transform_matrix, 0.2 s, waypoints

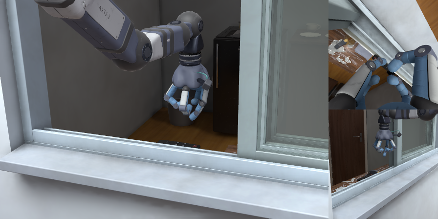R 522 -94 139, 3 -1 -100, 0 100 -1, 7, tips 0 0 146, 23 0 108, 0 23 109, -23 0 109. Base. Camera -713 -508 639, 87 35 -35, 36 -93 -3
matrix: -1.000 0.002 0.026 0.522 0.001 1.000 -0.013 -0.094 -0.026 -0.013 -1.000 0.139; gripper: 0.007; thumb: 0.000 0.000 0.146; index: 0.023 0.000 0.108; middle: 0.000 0.023 0.109; ring: -0.023 0.000 0.109
base: 0.000 0.000 0.000

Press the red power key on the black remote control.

matrix: -1.000 0.001 0.031 0.536 0.001 1.000 -0.005 -0.078 -0.031 -0.005 -1.000 0.140; index: 0.023 0.000 0.109
